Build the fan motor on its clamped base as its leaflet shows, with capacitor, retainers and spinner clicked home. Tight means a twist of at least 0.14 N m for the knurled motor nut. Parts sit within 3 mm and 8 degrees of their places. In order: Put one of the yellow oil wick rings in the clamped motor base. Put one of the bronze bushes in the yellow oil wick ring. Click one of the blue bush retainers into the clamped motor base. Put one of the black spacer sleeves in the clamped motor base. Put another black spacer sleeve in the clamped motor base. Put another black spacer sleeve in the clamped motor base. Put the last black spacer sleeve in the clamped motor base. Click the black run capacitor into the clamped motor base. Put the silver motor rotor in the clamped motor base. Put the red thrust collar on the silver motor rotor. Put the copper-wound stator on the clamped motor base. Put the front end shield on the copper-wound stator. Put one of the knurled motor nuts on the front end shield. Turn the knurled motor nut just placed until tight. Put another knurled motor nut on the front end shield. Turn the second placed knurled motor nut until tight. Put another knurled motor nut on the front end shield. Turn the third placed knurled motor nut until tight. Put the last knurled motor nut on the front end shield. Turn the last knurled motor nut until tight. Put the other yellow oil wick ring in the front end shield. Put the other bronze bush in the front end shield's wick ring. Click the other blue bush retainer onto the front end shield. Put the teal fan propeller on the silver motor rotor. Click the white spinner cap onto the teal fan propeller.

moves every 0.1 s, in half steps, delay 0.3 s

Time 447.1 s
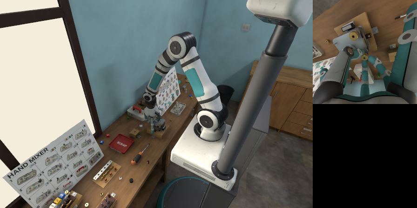C536 R497706480508599511407504537017t500484648i613464629m510513646r491513647l388464630e530556439

R506500502498614499500t500505498i499500501m497497497r503494498
R506500502500612500500t500507497i497501503m495495495r505492497l503501503
R504500499500584500500t500505497m497497495r503494497l502501502
R503498497500542500500t500500499i499500500m500502498r498499498l501500500
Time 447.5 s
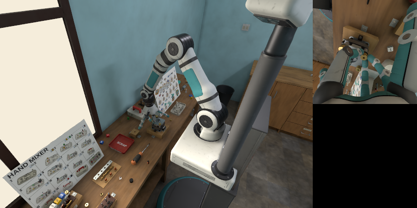C536 R496706480514599500468504595016t500482647i613464629m509510649r491513647l388464630e528558442

R503498497500478500500t500496500i502499498m502506499r495503499l498499498
R501498496499418502500t500495501m503506500r495503500
R501498496499390502500t500496501m503506500r495503500
R501498496500384500500m502503501r498502501
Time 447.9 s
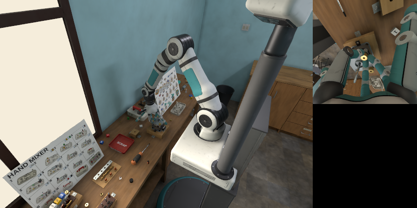C536 R497706480512599492529504596014t500484646i610464632m509511647r493514647l390464632e529559445

R503500497501384498500m501501500
R503498499500384500500t500501500r501500500
R503498499500386500500t500505500m498497500r503496500
R503498497502392501500m497496500r503495500
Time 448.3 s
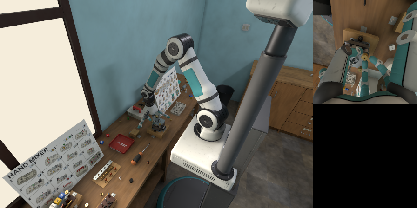C536 R497706480513599502456504590026t500479647i613463629m512517646r488517646l387463629e528558442

R503498499500454500500t500505500r503495500
R502498501500538500500t500505500m497496500r504495500
R501500503500590500500t500501499m497496500r501499499
R499498502500610500500t500500499m497496500
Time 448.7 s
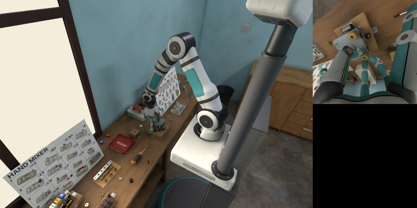C536 R497706480507599512403504524020t500483647i613463629m511515647r489515647l387463629e530555439

R501498503500616500500t500505498m498499499r503496498
R503500503499614502500t500510496i498501502m496497497r505493497l503501503
R503500503499614502500t500514493i494502505m494494494r506489494l506502505
R504498501500614500500t500512494i494502506r505490495
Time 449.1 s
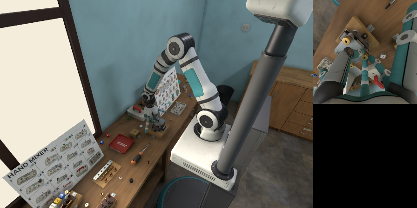C536 R496706480513599506429504570016t500483647i613463629m509512647r491513647l387463629e529557440

R504498501500586500500t500505498i499500501m497497499r502495498l501500500
R502498501500546500500t500499500i504498496m500500501r499500500l495498496
R503498499500484500500t500498500m500501501r499500500l496499497
R503500497500422500500m500501500r499500500l497499498
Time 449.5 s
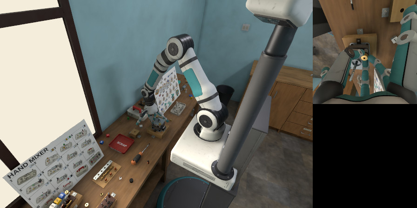C536 R497706480513599495510504599014t500486647i608465633m510511646r493513647l392465634e529559444

R501500496500392500500t500499500m500501500r499501500l499500499
R501498496500384500500t500498500m501502499r498502499
R503498497500384500500t500495500m503504499r496505499
R503498499500386500500t500501499m499499499r499499499
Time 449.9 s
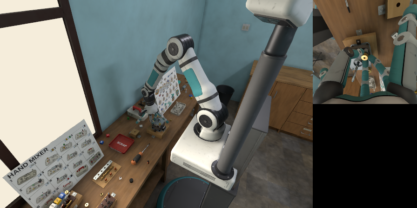C536 R497706480513599496501504600017t500483647i609464632m510513648r491514648l388463630e529559444

R503498499500386500500t500507500m496496500r502495500
R503498499500390500500t500506500m496496500r503495500
R503498499500446500500t500506500m496496500r504495500
R502498501500530500500t500505497m499497498r502497498
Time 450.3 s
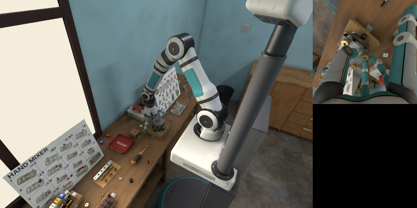C536 R497706480512599507423504564023t500480647i609464633m512515647r489517647l390464632e529557440

R499500502500586500500t500509495i502500498m497494496r504494496l499500499
R499500504500608500500t500512493i499501501m494492494r506491494l502501502
R501498503500614500500t500513493i496502504r505490494l505501504
R501498503500616500500i495502504l506502505
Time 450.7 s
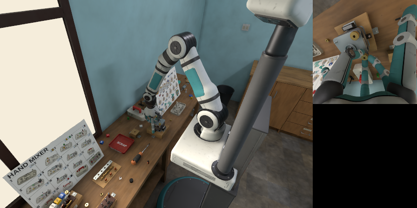C536 R497706479509599511406504534015t500485648i609464633m509512648r491514648l390464632e530556439

R501498503500616500500i495502504l506502504
R503498503500614500500t500511493l504501503
R504498501500590500500t500505497i499500500m497497498r502495497l500499500
R502498501500550500500t500500501i502499498m501500500r500501500l496499497
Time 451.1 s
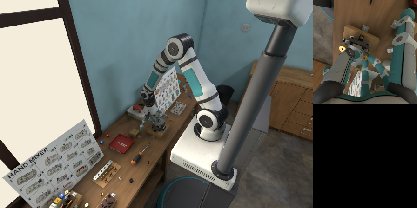C536 R497706480514599501464505593013t500486647i604466637m509511647r492513647l395466636e528558442

R503498499501490503500t500499500l497499498
R501498496501428503500m500501500
R501498496500394500500t500499499m500501500r499500500
R501500496501384498500m501501500r499501500
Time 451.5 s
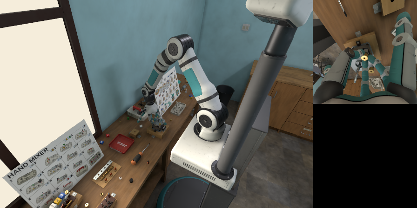C536 R497706480512599492529505596015t500485648i602467638m509511647r491514647l396466637e529559445

R503500497500384500500t500495499i501500499m503504499r497504499l499500499
R503498499500386500500t500497499i507498494m501502499r499501499l493498494
R503498499500386500500t500506500i509497493m496496500r503495500l492498493
R503498499500388500500t500505500m497497500r502496500
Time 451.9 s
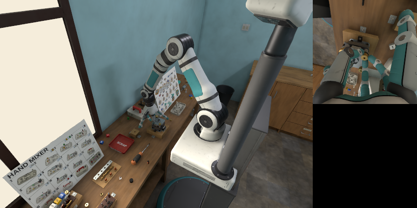C536 R497706480514599501460504592018t500484647i604466637m510513647r490515647l395466636e528558442

R503498499500438500500t500505500m497496500r503495500
R502498501502522501500t500500499m497495500r501498499
R501498503500582500500t500505498m498497499r503496498
R501498503500608500500t500509495i496501503m496495496r505493496l501500501
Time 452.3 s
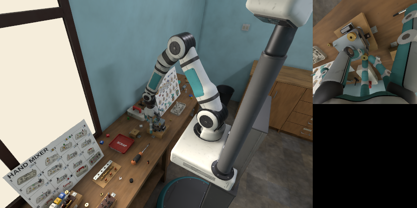C536 R497706480508599511404505527016t500484648i612464630m509513647r491514647l389464631e530556439

R501500503500614500500t500514493i494502505m493494493r506491494l504501504
R501498503500614500500i494502505m492493494l507502506
R501498503499616502500i494502505l507502506
R503498503499614502500t500511494i494502505l507502505
